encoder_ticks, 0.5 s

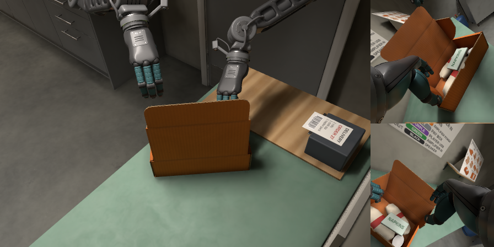R joints 32 11 -41 98 11 -70 26, 599 -1 1103, 17 8 -98, 92 33 19, 44, tips 15 17 124, 21 76 125, 4 77 125, -12 77 121. L joints 37 49 -76 105 0 -50 62, 526 179 946, 24 12 -96, -93 32 -20, 66, tips 15 -6 124, 22 -88 126, 4 -87 125, -12 -88 122. Torso joints 544. Base. Camera 1167 186 1608, -66 -15 -74, -13 99 -8
2413,2177,1586,3158,2175,1254,2340,44,15,17,124,21,76,125,4,77,125,-12,77,121,2474,2600,1183,3241,2045,1479,2753,66,15,-6,124,22,-88,126,4,-87,125,-12,-88,122,544,0,0,2048

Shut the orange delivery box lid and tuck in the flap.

2547,2099,1500,3026,2160,1217,2454,44,15,17,124,21,76,125,4,77,125,-12,77,121,2398,2765,1204,3297,1999,1779,2823,66,16,-6,124,22,-88,126,4,-88,125,-12,-89,122,545,0,0,2048
